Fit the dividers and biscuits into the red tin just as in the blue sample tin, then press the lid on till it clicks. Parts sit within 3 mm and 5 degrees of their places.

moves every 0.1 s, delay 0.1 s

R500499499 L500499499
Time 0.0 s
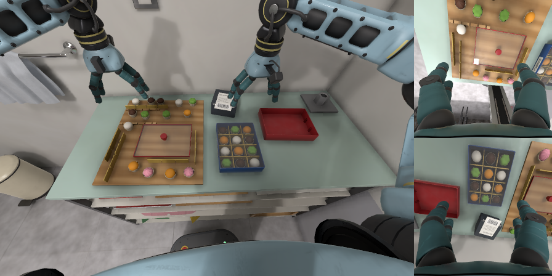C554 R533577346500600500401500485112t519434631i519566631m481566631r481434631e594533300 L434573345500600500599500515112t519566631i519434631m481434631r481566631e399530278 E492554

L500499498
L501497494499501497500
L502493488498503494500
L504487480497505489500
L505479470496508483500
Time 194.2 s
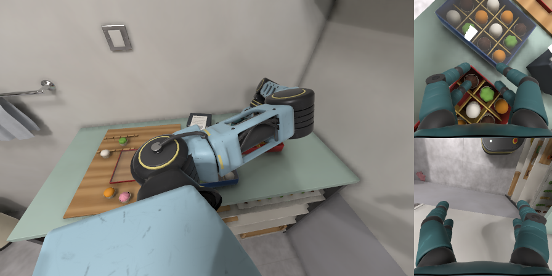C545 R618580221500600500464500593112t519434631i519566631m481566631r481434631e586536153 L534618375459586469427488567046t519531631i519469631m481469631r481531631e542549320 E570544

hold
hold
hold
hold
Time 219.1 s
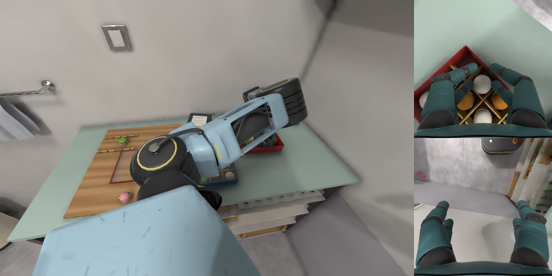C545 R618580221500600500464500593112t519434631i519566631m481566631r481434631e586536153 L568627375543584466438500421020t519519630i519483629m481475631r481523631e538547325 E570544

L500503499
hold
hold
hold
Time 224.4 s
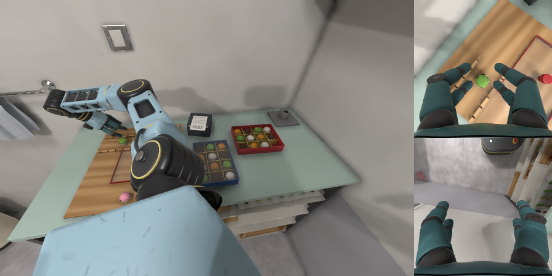C545 R618580222500600500464500593112t519434631i519566631m481566631r481434631e586536153 L396615382538584539572500430038t519527631i519473631m481473631r481528632e449557347 E570544

hold
L500504500t500504500i500497500m500497500r500503500
L500509501
L499519501m500497500
L499527501
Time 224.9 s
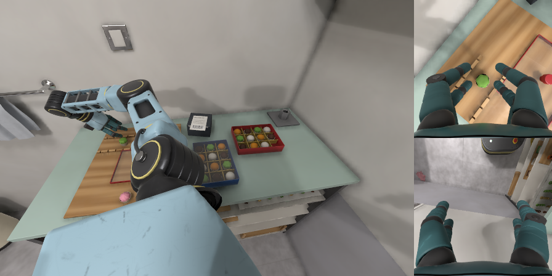C545 R618580222500600500464500593112t519434631i519566631m481566631r481434631e586536153 L396616382538584539572500430042t519529631i519471631m481471631r481529632e449558347 E570544

L499530501
L499528500
L499519499
L499510499
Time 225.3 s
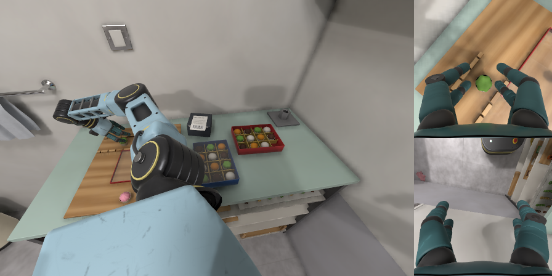C545 R618580222500600500464500593112t519434631i519566631m481566631r481434631e587536153 L396625383538584539571500430044t519531631i519470631m481470631r481530632e447560346 E570544

L500504499
hold
hold
hold
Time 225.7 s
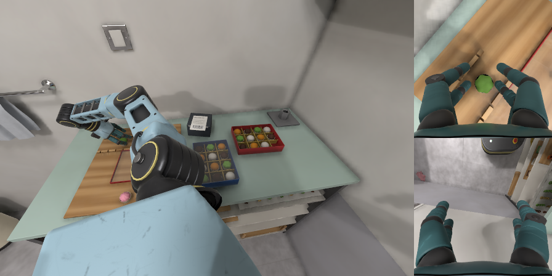C545 R618580222500600500464500593112t519434631i519566631m481566631r481434631e587536153 L396628383538584539572500430044t519531631i519470631m481470631r481530632e447561345 E570544

L500499498t500494500i500506500m500506500r500493500
L501500497t500488500i500512500m500512500r500487500
Lt500488500i500512500r500487500
Lt500495500i500505500m500505500r500498499
Lt500500499i500502499m500504499r500495498
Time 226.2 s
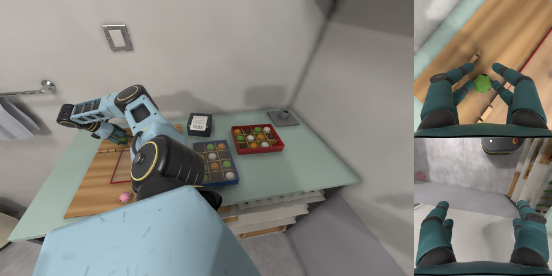C545 R618580222500600500464500593112t519434631i519566631m481566631r481434631e587536153 L396628383538584539572500430026t519521631i519479631m481476631r481523632e447561346 E570544

Lt500500498i500503498m500507497r500492496
L500497499
L500491499m500507498r500492498
L500478499
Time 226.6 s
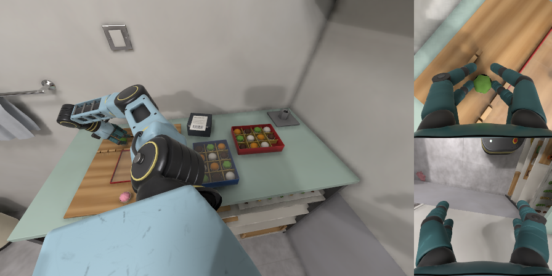C545 R618580222500600500464500593112t519434631i519566631m481566631r481434631e587536153 L396628382538584539572500430021t519519630i519482630m481476631r481522631e447561346 E570544

L502467498
L512461498500502500500r500493498
L525461498500506500500
L546470498500511499500
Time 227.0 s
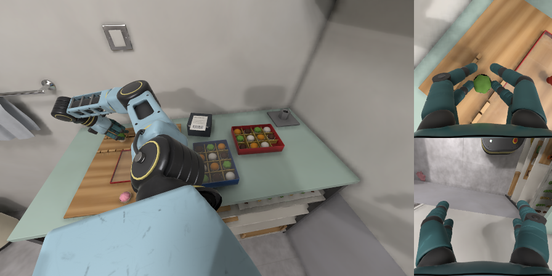C545 R618580222500600500464500593112t519434631i519566631m481566631r481434631e587536153 L397620382538584539571500430019t519519629i519483629m481476631r481522631e450558348 E570544

L565479498500515499500
L580487498500519499500
L589490497499521499500
L591492496499522499500e567466501
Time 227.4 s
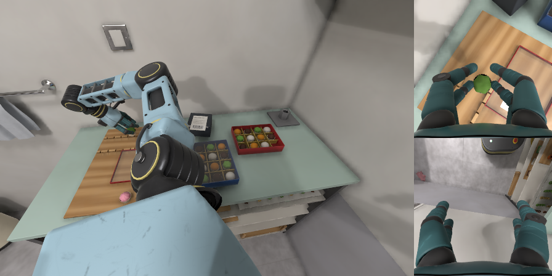C545 R618580222500600500464500593112t519434631i519566631m481566631r481434631e587536153 L416611382542584534561502421019t519519629i519483629m481476631r481522631e466546353 E570544

L591493496499522499500
L590494496499522499500
L590494496498522499500
L589495496498522499500
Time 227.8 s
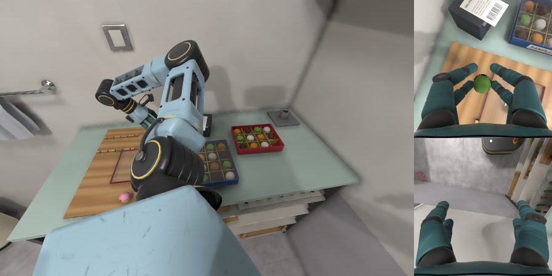C545 R618580222500600500464500593112t519434631i519566631m481566631r481434631e586536153 L446609382549584524541502409019t519519629i519483629m481476631r481522631e488535353 E570544

L589496496499522499500
L589497496499522499500
L589498496499522499500
L589499496499521499500
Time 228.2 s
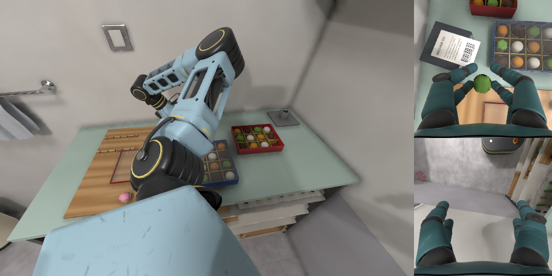C545 R618580222500600500464500593112t519434631i519566631m481566631r481434631e586536153 L475608381553584510518501402019t519519629i519483629m481476631r481522631e507528345 E570544

L589500496500521500500
L589501496500521500500
L589502497500521499500
L590504497500521499500
